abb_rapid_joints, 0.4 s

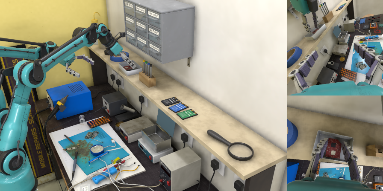R joints -27 32 79 -21 58 36, 730 85 400, 60 -3 -80, -6 -100 0, 48. L joints 32 2 114 69 87 79, 519 203 373, 54 -76 -36, -84 -50 -19, 116. Torso joints 50. Camera 98 -1288 1035, 40 78 -48, 88 -48 -4
T_ROB_R: MoveAbsJ [-26.5,31.8,79.1,-20.5,58.5,35.9], vmax, fine, tool0;
T_ROB_R: g_MoveTo 48.5;
T_ROB_L: MoveAbsJ [32.1,2.0,113.7,69.1,87.1,79.1], vmax, fine, tool0;
T_ROB_L: g_MoveTo 116.0;
Set_torso [49.9];

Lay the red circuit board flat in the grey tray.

T_ROB_R: MoveAbsJ [-26.5,31.5,81.8,-20.5,58.5,35.9], vmax, fine, tool0;
T_ROB_R: g_MoveTo 43.1;
T_ROB_L: MoveAbsJ [32.1,2.0,113.7,69.1,87.2,79.2], vmax, fine, tool0;
